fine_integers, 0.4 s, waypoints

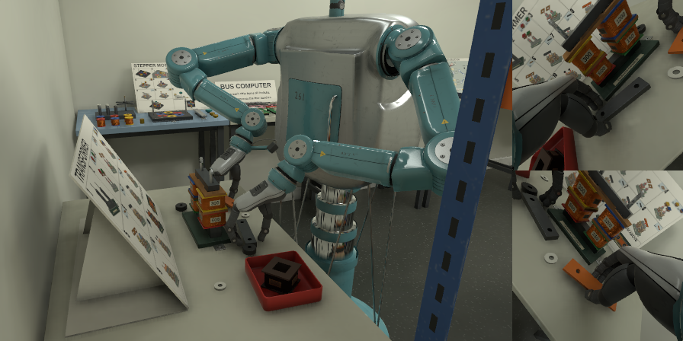R 359 -87 21, 3 0 -100, 100 1 3, 25, tips 15 25 124, 21 65 125, 3 65 126. L 427 127 20, 3 -1 -100, -92 39 -3, 36, tips 15 -21 124, 21 -73 125, 4 -72 125. Base. Camera 875 747 451, -56 -75 -34, -80 59 2
35914,-8710,2133,21920,22180,327,2486,1474,2540,12409,2088,6520,12525,333,6532,12551,42656,12706,1976,-17304,26041,-405,3628,1504,-2114,12412,2125,-7275,12508,420,-7208,12517,0,0,0

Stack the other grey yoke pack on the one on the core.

35909,-8707,2153,21919,22182,328,998,1374,4040,12009,2097,5603,12272,408,5905,12376,42659,12707,1476,-17300,26030,-414,2477,1499,-2624,12413,2125,-6728,12508,421,-6435,12517,10,11,2
